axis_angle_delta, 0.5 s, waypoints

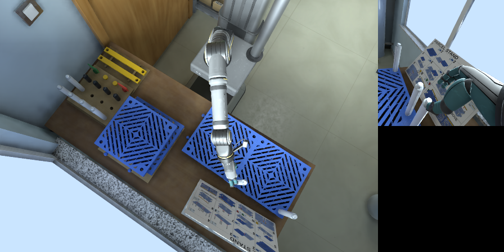R 554 377 241, -7 37 -92, 85 50 13, 45, tips 13 10 105, 18 68 106, 4 67 105. Base. Camera 677 234 1264, -18 -13 -98, -55 83 -1

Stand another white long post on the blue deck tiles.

position: 0.0 0.0 0.0; gripper: 4.5; thumb: 0.0 0.0 0.0; index: 0.1 0.0 0.0; middle: 0.0 0.0 0.0
base: 0.0 -5.6 0.0
